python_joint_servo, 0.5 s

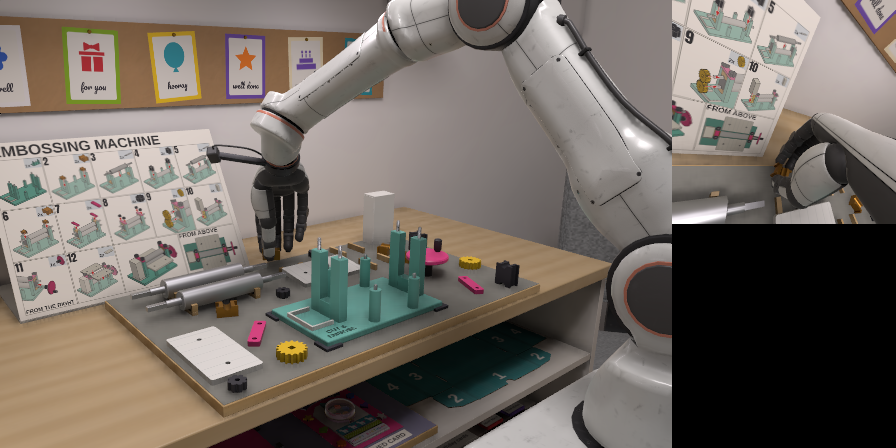R joints -8 33 86 -50 43 54, 786 29 54, 0 -1 -100, 86 -51 0, 17, tips 21 50 176, 30 88 178, 5 89 177, -17 85 173, -39 87 155. Torso joints 474. Base. Camera -160 634 415, 75 -61 -27, -63 -78 2
arm.servo_j([-0.133, 0.575, 1.499, -0.873, 0.748, 0.937])
arm.gripper.move(0.017)
arm.move_thumb(0.021, 0.050, 0.176)
arm.move_index(0.030, 0.088, 0.178)
arm.move_middle(0.005, 0.089, 0.177)
arm.move_ring(-0.017, 0.085, 0.173)
arm.move_little(-0.039, 0.087, 0.155)
torso.move(0.474)
base.move(0.000, 0.000, 0.000)

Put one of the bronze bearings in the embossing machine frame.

arm.servo_j([-0.175, 0.466, 1.372, -0.985, 1.219, 0.957])
arm.gripper.move(0.003)
arm.move_thumb(0.023, 0.065, 0.171)
arm.move_index(0.029, 0.075, 0.174)
arm.move_middle(0.006, 0.084, 0.175)
